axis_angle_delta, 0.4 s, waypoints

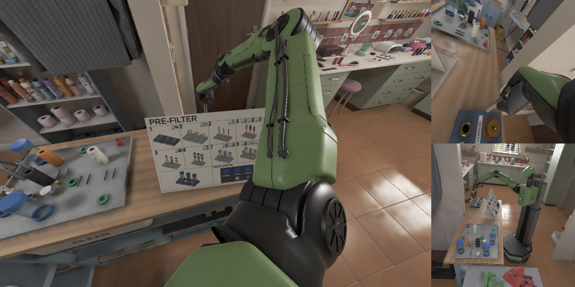R 545 -487 160, 0 0 -100, 87 50 0, 3, tips 15 34 124, 16 59 125, 7 44 63, -10 42 56. Base. Head -49 48. Camera 101 -60 567, 44 -50 -75, -75 -66 0

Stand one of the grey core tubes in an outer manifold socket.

position: 0.2 0.3 0.0; rotation: -0.12 0.22 -0.97 0.6; gripper: 0.0; thumb: 0.1 1.1 -0.3; index: 0.2 -1.2 -0.4; middle: 0.0 0.0 0.0; ring: 0.0 -0.1 0.1
base: 0.0 0.0 -1.3
head: 0.1 0.0
